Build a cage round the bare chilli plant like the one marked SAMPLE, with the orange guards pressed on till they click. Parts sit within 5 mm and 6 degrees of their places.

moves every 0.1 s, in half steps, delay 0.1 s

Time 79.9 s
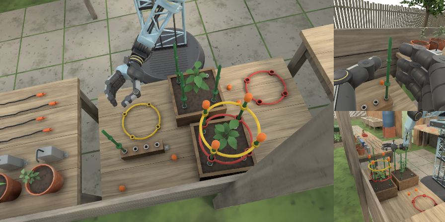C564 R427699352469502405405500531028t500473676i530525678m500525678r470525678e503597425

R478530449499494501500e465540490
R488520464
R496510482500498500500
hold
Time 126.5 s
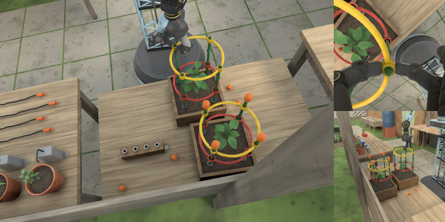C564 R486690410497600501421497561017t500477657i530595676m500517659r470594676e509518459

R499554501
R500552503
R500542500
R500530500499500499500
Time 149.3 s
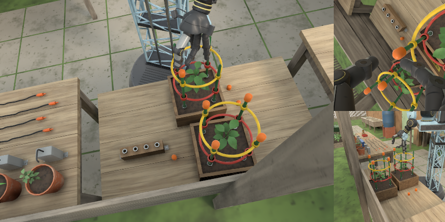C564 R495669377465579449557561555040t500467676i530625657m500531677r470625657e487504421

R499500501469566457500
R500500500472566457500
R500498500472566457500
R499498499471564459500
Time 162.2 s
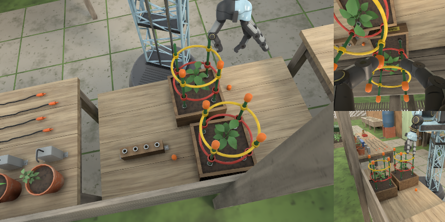C564 R539673394497594465600500491040t500468675i530624657m500531678r470625657e489503424

R572576542497506500500
R569580539497506500500
R562586535497506500500
R553592532499506499500
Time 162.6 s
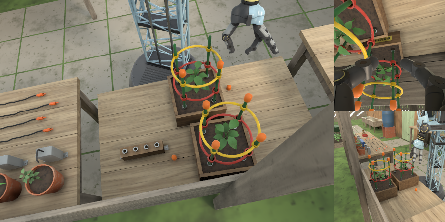C564 R554689403494593464599501486040t500468675i530624657m500531678r470625657e508518420

R541600530499506499500
R528604529499508499500e567596482
R512606524500508497500
R501608518501506499500
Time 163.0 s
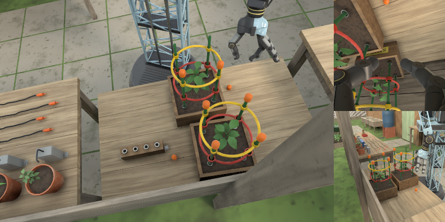C564 R562710409492593464598501480040t500468675i530624657m500531678r470625657e524537417

R494610517501506499500
R493610518501508499500
R490610515501508499500
R488610517501506499500
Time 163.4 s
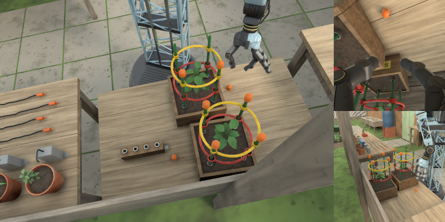C564 R561733413490593465597501474040t500468675i530624657m500531678r470625657e534558414

R490610518503506497500
R491608517503506497500
R491596514500506497500
R493582513500506497500
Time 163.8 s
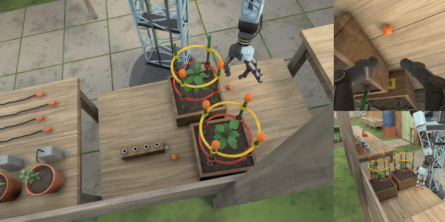C564 R559756416489594467595501470040t500468675i530624657m500531678r470625657e539580413

R496560510
R497540506501502499500
R497518503
hold
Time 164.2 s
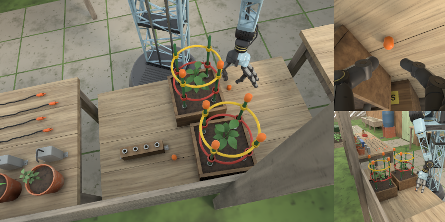C564 R558768418488594468594500467040t500468675i530624657m500531678r470625657e541593413

hold
R500500500
R500502500
R499514499
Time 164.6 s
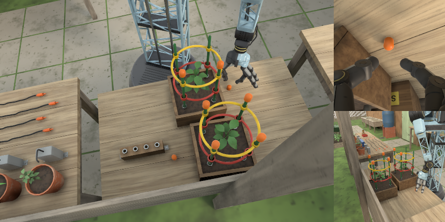C564 R558768417489594468594500467040t500468675i530624657m500531678r470625657e541594413

R497526497
R496540496
R494546494
R494546494
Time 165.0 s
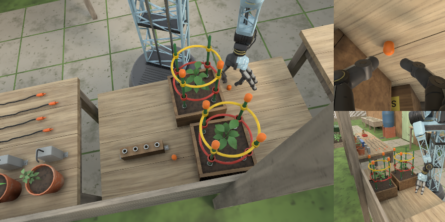C564 R557774417488594468594500467040t500468675i530624657m500531678r470625657e541598413

R496542496m500499500
R499534499t500504501m500495500
R499526499
R499514499t500504500m500495500
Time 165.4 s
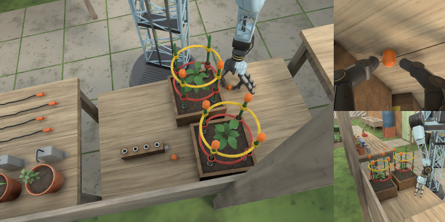C564 R557782416488594468594500467036t500469676i530624657m500528678r470625657e541607413

Rt500505500m500495500
Rt500505500m500495500
Rt500505500m500495500
Rt500505500m500495500
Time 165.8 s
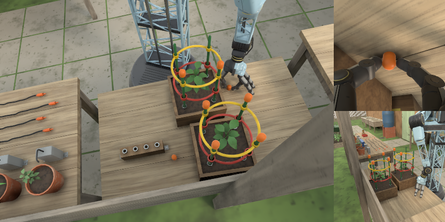C564 R557784416489594468594500467025t500475676i530624657m500522678r470625657e541609413

Rt500501500m500499500
Rt500512496i500497503m500482493r500496503
Rt500523490i500493506m500465483r500493506
Rt500531485m500456474r500492506
Rt500530485i500492506r500492506
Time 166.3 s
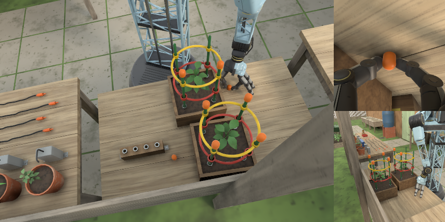C564 R557784416489594468594500467019t500477676i530622660m500519677r470621659e541609413

Rt500531485i500492506m500456475r500492506
Ri500492506r500492505
R500496500i500492505r500492505
R500482500i500492505r500492505
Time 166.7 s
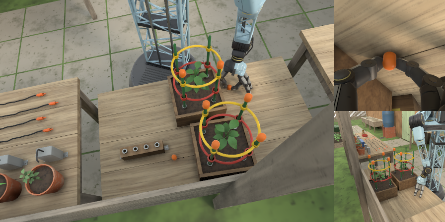C564 R557784416489594468594500467018t500478675i530612667m500519677r470611667e541609413

R501462501i500493504r500492504
R501442501500502500500i500493504r500492504
R504428501500504500500r500493504
R513412502500508500500
